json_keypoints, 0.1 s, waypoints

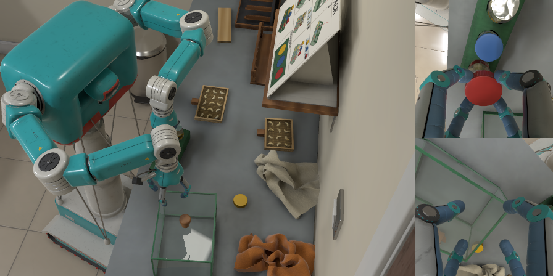R 547 -244 194, -1 0 -100, -25 97 0, 66, tips 0 -39 123, 40 0 123, 0 40 123, -40 0 123. L 405 -55 149, -1 1 -100, 24 97 0, 39, tips 0 26 123, 26 0 122, 0 -26 123, -25 0 123. Base. Camera 1062 -912 1419, -33 56 -76, 86 51 0
{"right": {"points": [547.5, -243.4, 313.8, 557.4, -285.3, 193.8, 535.9, -202.3, 193.7], "thumb": [0.0, -39.5, 123.3], "index": [39.8, 0.0, 122.9], "middle": [0.0, 39.7, 122.7], "ring": [-40.0, 0.0, 123.4]}, "left": {"points": [407.0, -56.4, 269.2, 412.6, -26.8, 149.3, 398.3, -83.9, 149.0], "thumb": [0.0, 26.2, 122.6], "index": [26.4, 0.0, 122.4], "middle": [0.0, -26.1, 122.5], "ring": [-25.1, 0.0, 122.7]}, "base": [0.0, 0.0, 0.000]}

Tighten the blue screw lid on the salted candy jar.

{"right": {"points": [546.9, -241.8, 314.0, 556.6, -283.8, 194.1, 535.7, -200.5, 194.0], "thumb": [0.0, -39.5, 123.4], "index": [40.1, 0.0, 122.9], "middle": [0.0, 39.9, 122.7], "ring": [-39.9, 0.0, 123.5]}, "left": {"points": [408.6, -73.4, 269.5, 413.1, -52.4, 149.4, 401.9, -95.4, 149.7], "thumb": [1.0, 9.2, 115.6], "index": [0.6, 0.0, 109.5], "middle": [8.0, -3.1, 111.5], "ring": [-7.1, 0.0, 114.7]}, "base": [0.0, 0.1, -0.001]}
